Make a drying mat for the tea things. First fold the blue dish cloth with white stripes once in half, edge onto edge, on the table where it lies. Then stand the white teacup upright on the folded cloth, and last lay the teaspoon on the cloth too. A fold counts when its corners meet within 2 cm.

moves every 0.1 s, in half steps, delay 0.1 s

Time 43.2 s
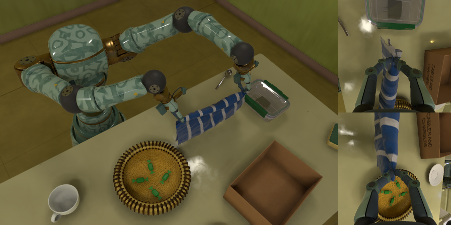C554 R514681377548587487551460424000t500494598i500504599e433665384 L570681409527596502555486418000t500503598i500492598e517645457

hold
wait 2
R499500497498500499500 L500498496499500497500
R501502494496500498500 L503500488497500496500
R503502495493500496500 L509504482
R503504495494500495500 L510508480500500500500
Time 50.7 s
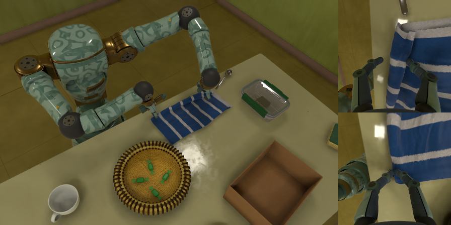C554 R492720409520597513556500417000t500494598i500504599e428689376 L540719439499592539553534422036t500523596i500477597e521658480

L479494530
L478494531
L476494531
L481484526
L486472520
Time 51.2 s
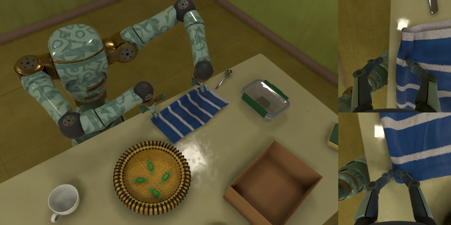C554 R492720409520597513556500417000t500494598i500504599e428689376 L534718447499592539553534422036t500524596i500477597e516653487

L489464513
L492464507
L496478503
L497492501
hold
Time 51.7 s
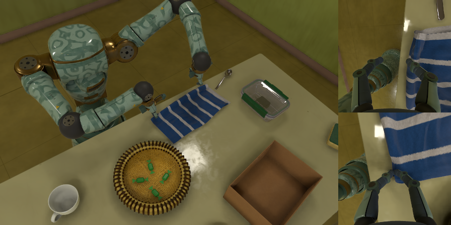C554 R492720409520597513556500417000t500494598i500504599e428689376 L533711449499592539553534422036t500524596i500477597e513649489

hold
Rt500518489i500475483
Rt500506495i500490493
Rt500492498i500508498
Rt500488498i500515498
Rt500486499i500517499
Rt500492500i500512500
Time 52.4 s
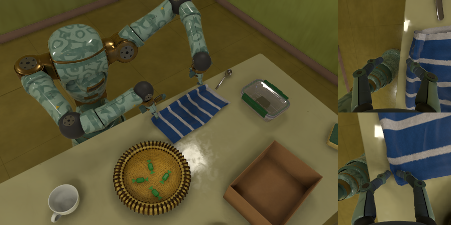C554 R492720409520597513556500417019t500484596i500513597e428689376 L533711449499592539553534422036t500524596i500477597e513649489

Ri500505500
hold
Rt500501500
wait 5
R497494501 L497494501
R496484503e500492504 L496484503e502492501
R496472503e500486509 L496470503e504478502
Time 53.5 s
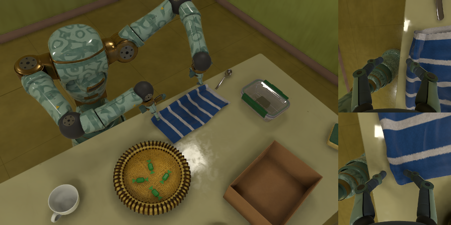C554 R492720409520597513556500417026t500481596i500519597e428688376 L533710449498592539553534422036t500524596i500477597e513648489

R497460501e501480512 L496460503498500499500e504468502
R497452501e501474512 L497452501e504464502
R497450501e501470512 L497448501e504464500
R497452501498500499500e501468512 L497452501e504464500
R497456501e499468511 L497456501e505464498
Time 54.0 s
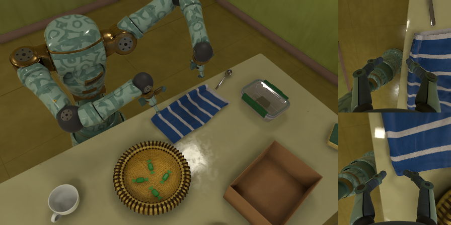C554 R492708409520597513556499417026t500481596i500519597e428680379 L533698450499592539553533422036t500524596i500477597e513638490

R497456501e499466511 L497456501e504464500
R497458501e500466509 L497456501e505464498
R497456501e500466509 L497456501e504464500
R497456501e500468509 L496456503e504466500
R497458501e500470509 L496460503e505466498
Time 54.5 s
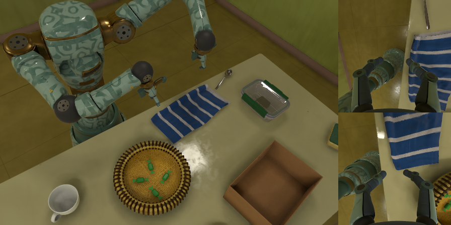C554 R492695409520597512556499417026t500481596i500519597e428671381 L533686449499592539553533422036t500524596i500477597e514627491

R497462501e500470509 L497460501e505466498
R497462501e501472512 L497460501e506466496
R496466500e501476512 L497466501e506468496
R496478500e499486511 L497478501e507478495
R497492501502500501500e502500510 L497492501502500501500
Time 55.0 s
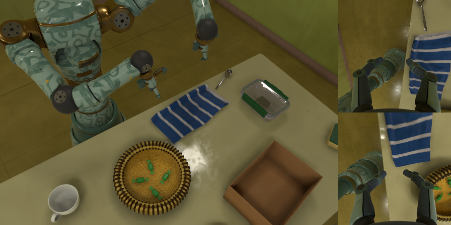C554 R492686409520597512556499417026t500481596i500519597e427664384 L533676449499592539553533422036t500524596i500477597e515618491

hold
hold
hold
hold
R485496490496500498500e491490487 L509502504495496497500t500495500i500505500
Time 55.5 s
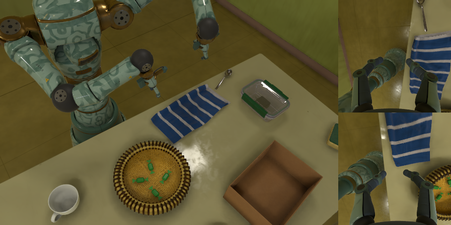C554 R492686409520597513556500417026t500481596i500519597e427665384 L533676449498592539553534422036t500524596i500477597e515618490

R472496475490502497500e476482471 L523512507488490497500i500507499
R457496457486506497500e460488463 L541524511480480495500i500504500
R442496441482508496500e447494458 L559532516474474494500t500495499i500507499
R431496428476510495500 L572540517469468491500t500490497i500514496
R423496420473510496500 L577550520467466490500t500500501i500499500
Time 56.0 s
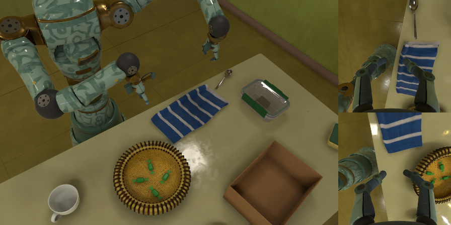C554 R480685395523597497550485415026t500481596i500519597e414662374 L547684452497598519569516430019t500516595i500486596e515622495

R420496418473510496500 L571564519469470491500t500503501
R421498417473510496500 L557576515475474492500i500492502
R421502417475510497500 L534578508485484495500
R421508417476510495500 L512570503
R422512417478508496500 L501552503498498499500
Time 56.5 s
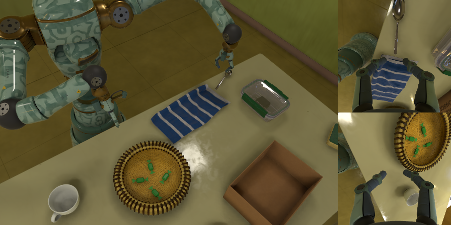C554 R458686372525592471541462417026t500481596i500519597e389662366 L560704454500600500582500443025t500518596i500482596e519634494

R422516419479508497500 L497532501
R422520419479508497500 L496514500
R424524418482508496500
R424526418482506496500
R425526421481506497500
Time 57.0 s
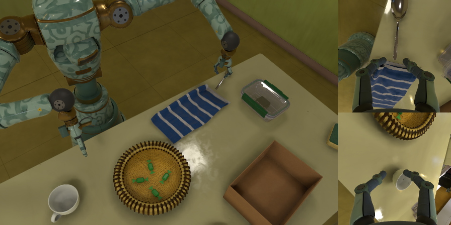C554 R437692348525584452534446423026t500481596i500519597e363664368 L560709454500600499582500443026t500518596i500482596e520636494

R432522429484506497500
R441520438487506498500
R457514457490504497500
R473508473494502499500
R486502487
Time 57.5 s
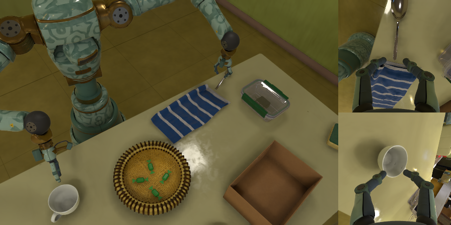C554 R423697334524578442530437428026t500481596i500519597e351664373 L560709454500600499582500443026t500518596i500482596e520637494

R495500497498502499500
hold
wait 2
Lt500505502i500495502
Lt500513503i500485503
Lt500522502i500475502
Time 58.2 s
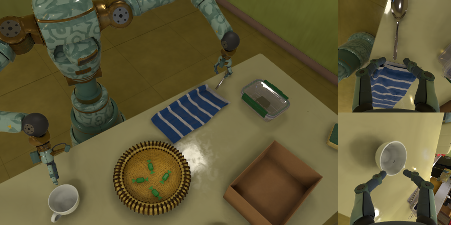C554 R422697333524577441529437428026t500481596i500519597e351664374 L560709454500600499582500443035t500523598i500477598e520637494

Lt500525499i500475499
Li500481497
hold
Lt500505498
Lt500503499
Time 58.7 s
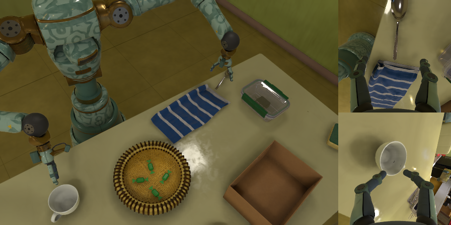C554 R423697333524577441529437428026t500481596i500519597e351664374 L560709454500600499582500443083t500548597i500452597e520637494

R497502501 Lt500498500i500506500
R498512499 Lt500488496i500512496
R498522499 Li500512495
R501534498 Lt500490493i500512491
R501542498 Lt500491491i500511490
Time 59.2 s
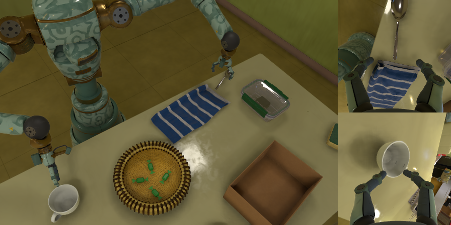C554 R423702333524577442529437428026t500482596i500519597e351666374 L560709454500600499582500443061t500537593i500465593e520637494

R498542499 Lt500488491i500510492
R497538501 Lt500489494i500509495
R497532501e504508500 Lt500492497i500510498
R499524502 Lt500490499i500505499
R499512502 Li500505500
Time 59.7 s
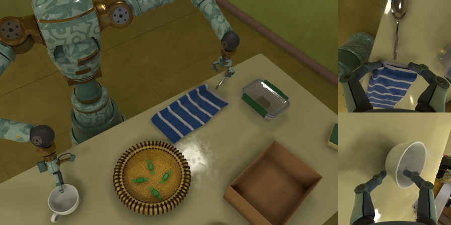C554 R423712332524577441529437428026t500481596i500519597e352670375 L560709454500600500582500443032t500523584i500480585e520637494

Lt500496499i500503499
R497498501 Lt500491496i500515493
Rt500505500i500496500 Lt500501500i500503500
Lt500500501
Rt500505500i500496500 Lt500496499i500508498
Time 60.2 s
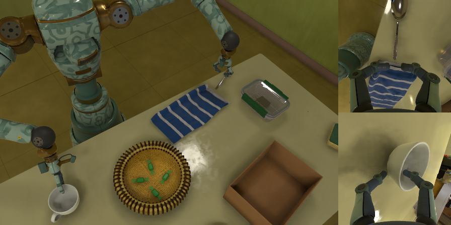C554 R423712332524577441529437428020t500485596i500516597e352670375 L560709454500600499582500443019t500516583i500487583e520637494

Rt500505500i500496500 Lt500501501i500497502
Rt500505500i500496500 Lt500501501
Rt500505500i500496500
Rt500505500i500496500
Rt500505500i500496500
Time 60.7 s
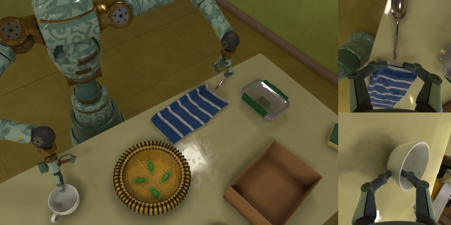C554 R423712332524577441529437428009t500491597i500511597e352670375 L560709454500600499582500443021t500516585i500484585e520637494

Rt500505500i500495500
Rt500506500i500495500
Rt500502500i500495500
Rt500509495i500488494
Rt500523481i500468473
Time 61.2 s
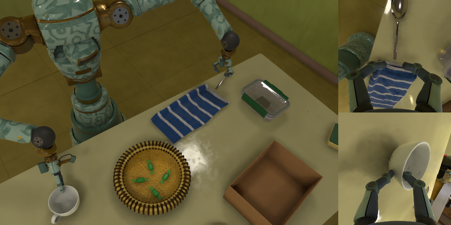C554 R423712332524577441529437428001t500495597i500507597e352670375 L560709454500600499582500443022t500516585i500484585e520637494

Rt500532466i500463450
Rt500531464i500464444
Rt500529467i500464443
Rt500528470
Rt500527471i500464443
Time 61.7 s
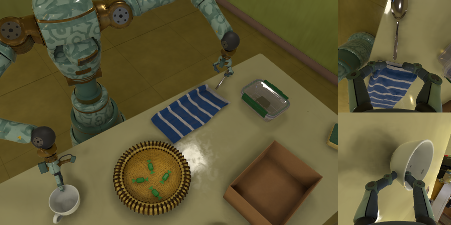C554 R423712332524578442529437428000t500500593i500507596e352670375 L560709454500600499582500443022t500516585i500484585e520637494

hold
hold
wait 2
R497496501t500527472i500464442
R497486501
R497474501
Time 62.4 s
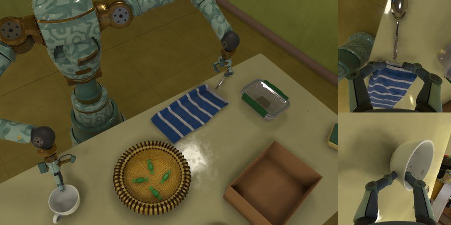C554 R423711332524577442529437428000t500500593i500507596e352669375 L560709454500600500582500443022t500516585i500484585e520637494

R497462501
R497448501
R497436501t500527473
R496434503
R496446503
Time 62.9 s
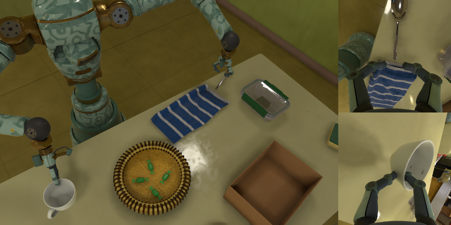C554 R423697332524578442529437428000t500500593i500507596e351664373 L560709454500600499582500443022t500516585i500484585e520637494

R497464501
R498480499
hold
hold
Rt500527474i500465441
hold
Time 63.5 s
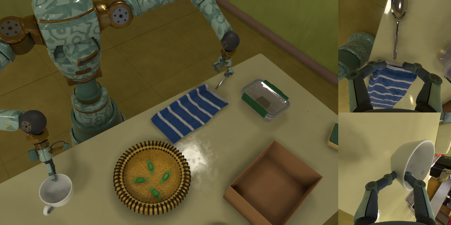C554 R423692332524578442529437428000t500500593i500507596e351662373 L560709454500600499582500443022t500516585i500484585e520637494

hold
R508496515500496500500
R521496530500494500500
R538494550498490499500e528502489
R552492566498486499500e538504485
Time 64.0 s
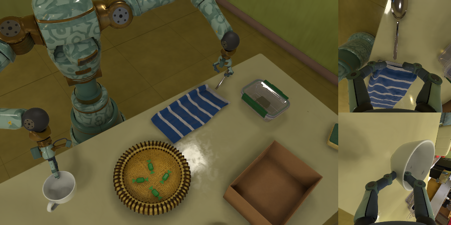C554 R427692337526578443532437429000t500500594i500507596e354663372 L560709454500600499582500443022t500516585i500484585e520636494

R565490581500482500500e554510482
R572492589500482500500e570514481
R575492588498482499500
R579492585501480498500
R581496584501480498500t500527475i500466440
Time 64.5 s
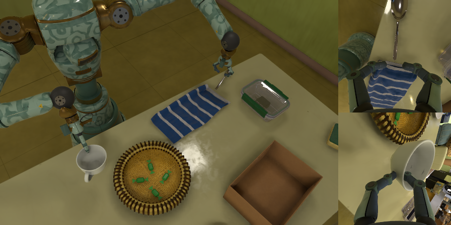C554 R447690359535577448543437436000t500500594i500507596e373667367 L560709454500600500582500443022t500516585i500484585e520637494

R582498582500480500500
R583500581500480500500e600506509
R584500579498480499500e599500515
R584500579498480499500e599504526
R584498579500480500500e593502532
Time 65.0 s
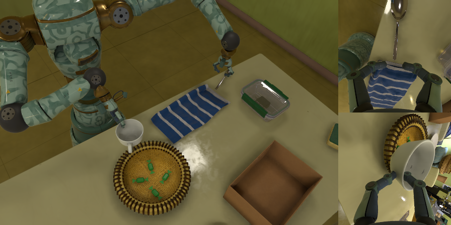C554 R472691381545577455555437445000t500499594i500507596e401669370 L560709454500600500582500443022t500516585i500484585e519636494

R584498579501480498500e592498540
R585500577499480497500e585496544
R581504575498480499500e580494550
R576510573500480500500e571496555
R562524559500484500500
